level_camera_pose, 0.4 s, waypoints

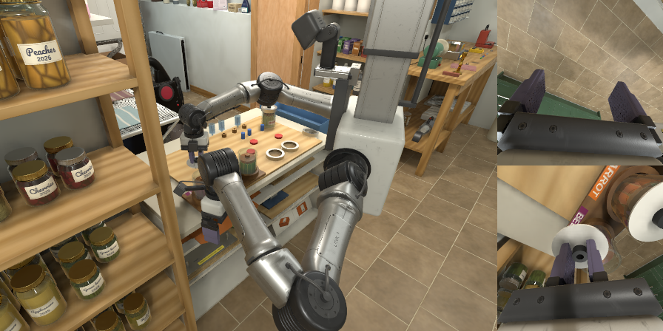R -193 592 934, 0 100 0, 100 0 -1, 21. L -66 533 534, 0 100 0, 38 0 92, 94. Base. Camera 756, 0 56 83, 100 0 0
R452648483500600500600500499021 L484633384500600500538500592094 B500500500

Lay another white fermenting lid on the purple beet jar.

R458647469500600500600500499009
